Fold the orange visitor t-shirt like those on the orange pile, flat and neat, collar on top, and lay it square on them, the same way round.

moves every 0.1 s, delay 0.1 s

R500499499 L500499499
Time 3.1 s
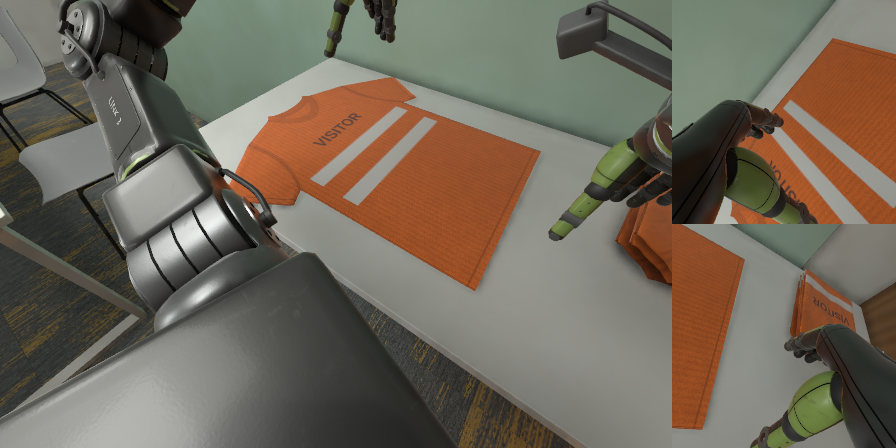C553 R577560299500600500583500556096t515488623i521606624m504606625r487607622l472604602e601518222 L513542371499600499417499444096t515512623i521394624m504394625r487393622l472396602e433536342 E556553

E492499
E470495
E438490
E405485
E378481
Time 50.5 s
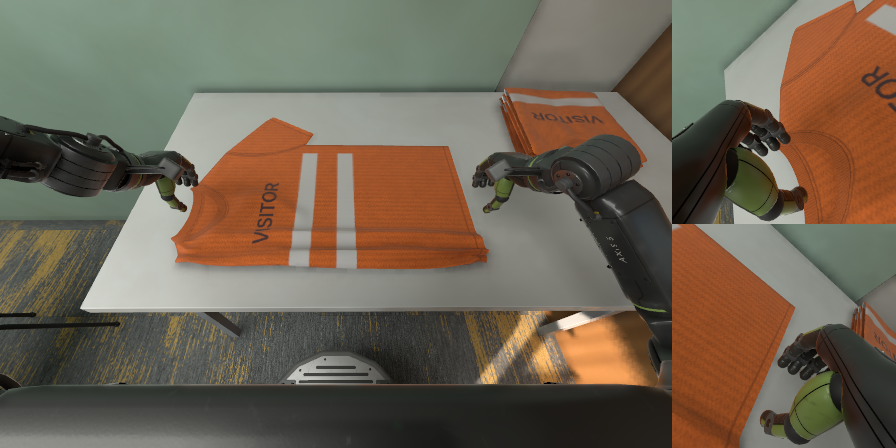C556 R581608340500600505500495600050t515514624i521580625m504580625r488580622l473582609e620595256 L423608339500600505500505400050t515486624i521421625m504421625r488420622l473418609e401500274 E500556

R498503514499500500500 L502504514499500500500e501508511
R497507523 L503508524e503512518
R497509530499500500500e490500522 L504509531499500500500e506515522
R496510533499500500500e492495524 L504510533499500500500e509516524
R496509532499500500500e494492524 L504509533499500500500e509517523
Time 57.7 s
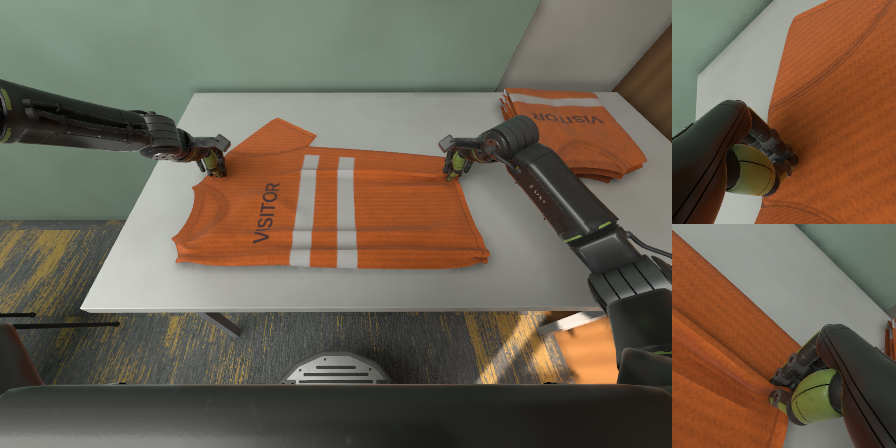C556 R577627373500600500500500600000t515537624i521550626m502550625r488547622l473549609e609591280 L427627372500600500500500400000t514454622i521450626m505452625r488453622l472451609e402528295 E500556

hold
hold
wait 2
L500489497t505469482i497522489m499509495r500499500l500499500
L498479494t503486493i499507496m498497499r499491501l498492501
L497473490500499499500t500513501i500484502m497480501r499479502l498479502
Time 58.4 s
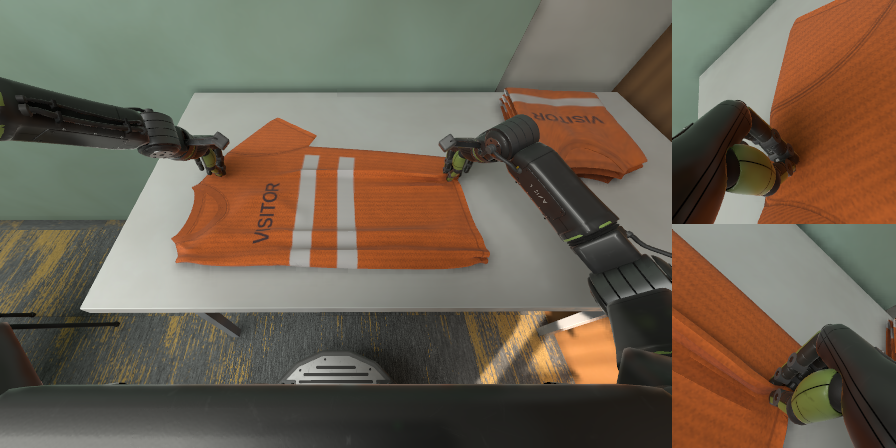C556 R577627372500600500500500600000t514537624i522550626m502550625r488547622l473549609e610591280 L427622371500600500499500400000t516454622i522449626m508450625r487450622l471448610e401525293 E500556

L496472485t499530502i501474500m497473500r499472500l500472500e483489480
L494474480t500532503i500476499m499477500r501480499l501481499e479491476
L491478476t500520501i499485499m499487500r501491498l501491499e481490475
R501503499 L490481472i499494499r501495499l502495499
L489483468
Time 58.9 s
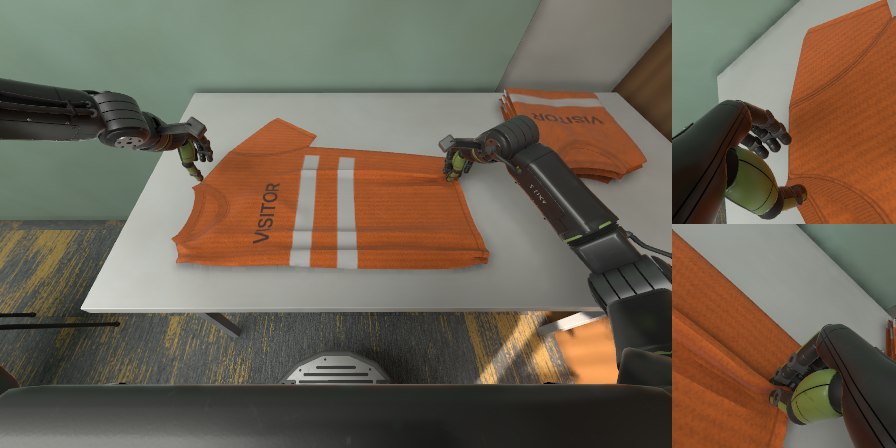C556 R577627372500600500500500600000t514537624i522550626m502550625r488547622l473549609e610591280 L423610360501600500500500400049t515485624i521421626m504421625r487423622l472421610e391519280 E500556

L487485463
L485487459r500499500l500499500
L482490454
L481493452
L484496459499500501500
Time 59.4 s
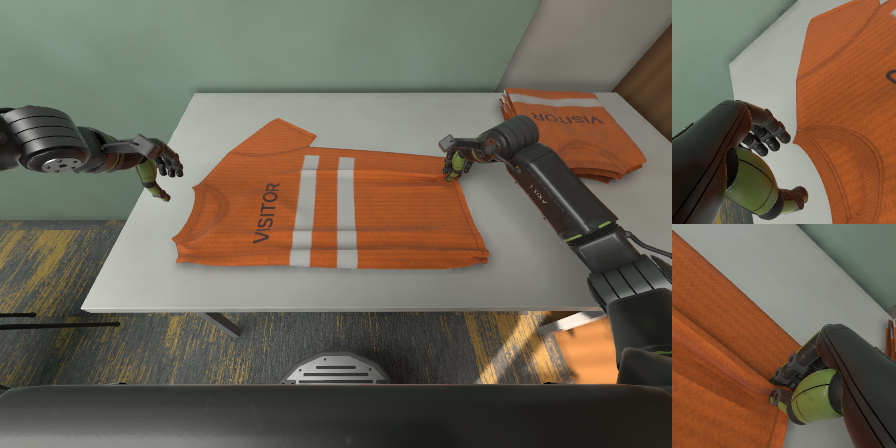C556 R577627373500600500500500600000t514537624i522551626m502550625r488547622l473549609e610591280 L414604338501600501500501400050t515486624i521420625m504421626r488420621l473418609e376523254 E500556

L489499469e487518464
L495500483
L499499494
hold
L500499500500500500500
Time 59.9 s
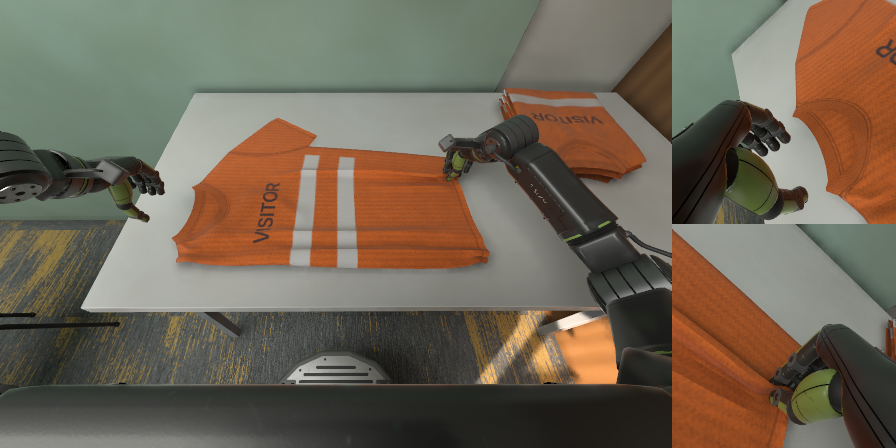C556 R577627373500600500500500600000t514537624i522551626m502550625r488547622l473549609e609591280 L411603329500600500500500400050t515486624i521420625m504421626r488420621l472418609e373528244 E500556

hold
hold
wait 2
L501499500
L502499500
hold
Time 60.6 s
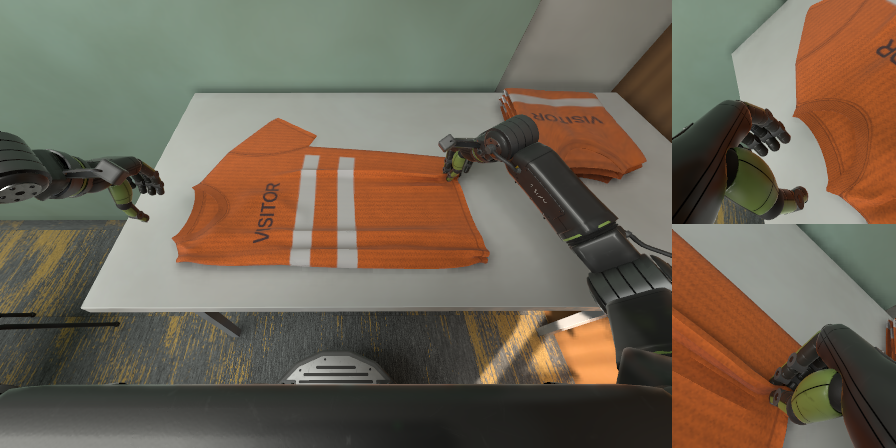C556 R577627373500600500500500600000t514537624i522551626m502550625r488547622l473549609e610591280 L411604330500600500500500400050t515486624i521420625m504421626r488420621l473418609e373528244 E500556

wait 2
L500499500
L497498501500499500500
L493498502501498500500
L488499504502496500500e496513494
L483499506502494499500e494518491
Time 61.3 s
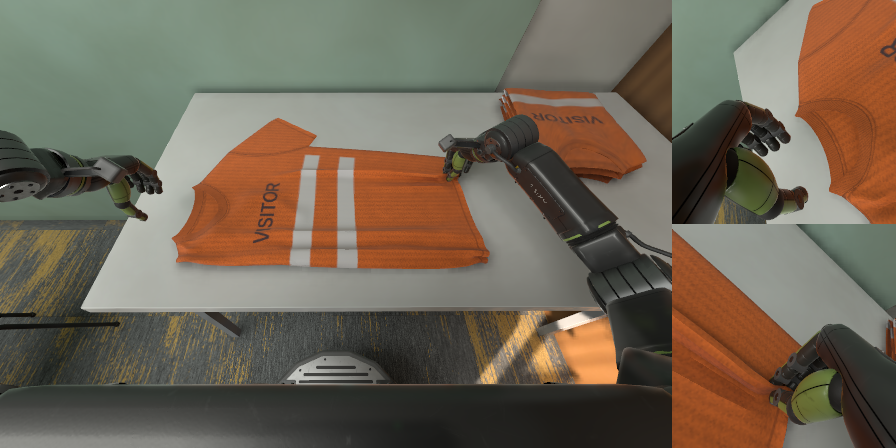C556 R577627373500600500500500600000t514537624i522551626m502550625r488547622l473549609e609591280 L409603330500600501502501400050t515486624i521420625m504421626r488420621l473418609e372530243 E500556

L480500507502493498500e494522491
L478502507503493498500e495524491
L477505508503492498500e496528494
L479508510502492498500e496532496
L483511512501493497500e497536501
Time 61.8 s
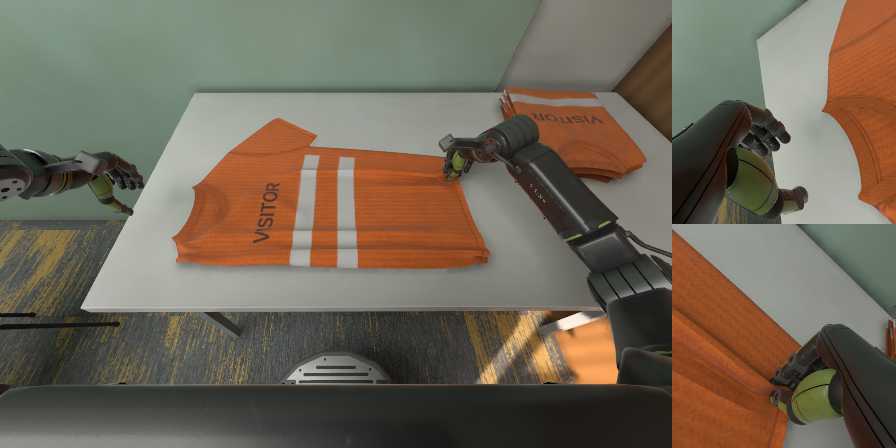C556 R577627373500600500500500600000t514537624i522551626m502550625r488547622l473549609e610591281 L397605335504600506516505401050t515486624i521420625m504421626r488420621l472418609e369544239 E500556

L487514515501494496500e499539505
L494516517500496496500e502538511
L502516521499498497500e505537518
L510515524499499497500e508536524
L517514527499501498500e511533529
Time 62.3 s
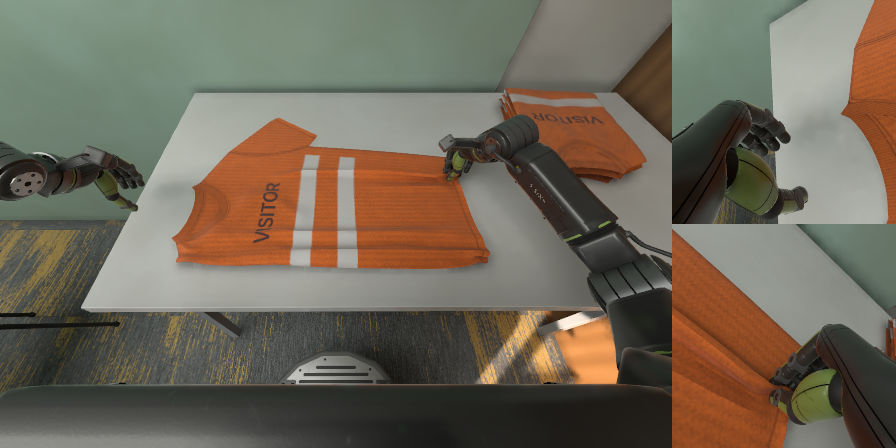C556 R577627373500600500500500600000t514537624i522551626m502550625r488547622l473549609e610591280 L393613343510599506524503403050t515486624i521420625m504421626r488420621l472418609e370561244 E500556

L524511529499503499500e513526533
L529506531499505500500e515520536
L532502531498506501500e517515538
L533498530499507502500e518509538
L533493529500507504500e519504537
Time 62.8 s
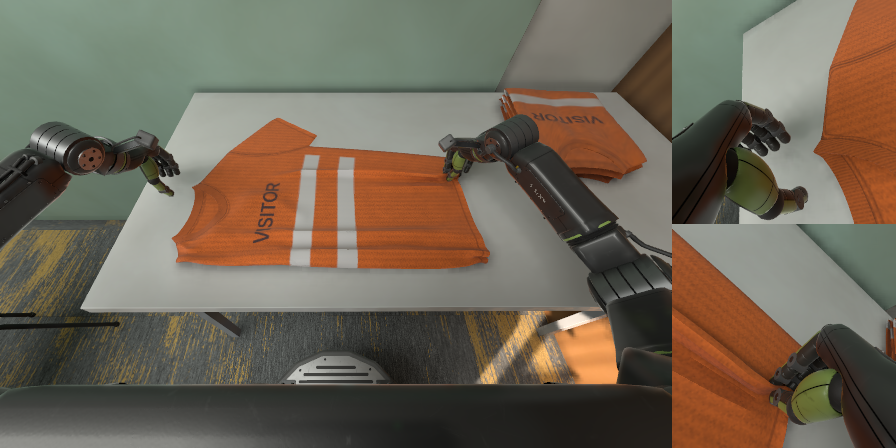C556 R577627373500600500500500600000t514537624i522551626m502550625r488547622l473549609e610591280 L406618359513599502517499402050t515486624i521420625m504421626r488420621l472418609e378574262 E500556

L532490526500507505500e519499535
L530488523500507505500e518497531
L526487519500506505500e516494527
L521488515500505505500e514494522
L516489512501504504500e511495516
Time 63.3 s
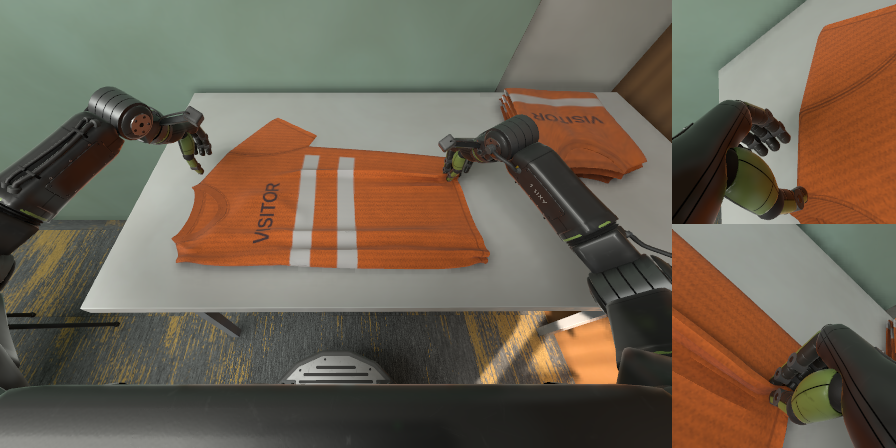C556 R577627373500600500500500600000t514537624i522551626m502550625r488547622l473549609e609591280 L422614373504600499504499400050t515486624i521420625m504421626r488420621l472418609e388574280 E500556

L512492508e508495512
L507495504500501501500
hold
hold
hold
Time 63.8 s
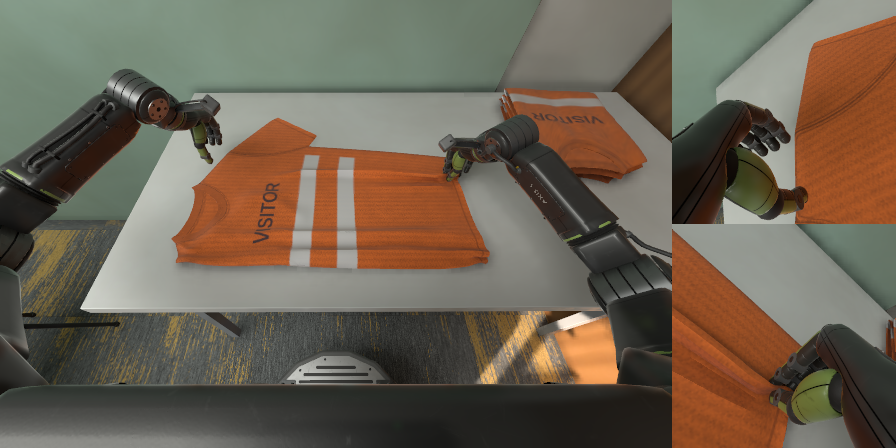C556 R577627373500600500500500600000t514537624i522551626m502550625r488547622l473549609e609591280 L427611377500600499500499400050t515486624i521420625m504421626r488420621l472418609e391571286 E500556

L501503499
L502509500
L502516501
L502520501501500501500
L502522500
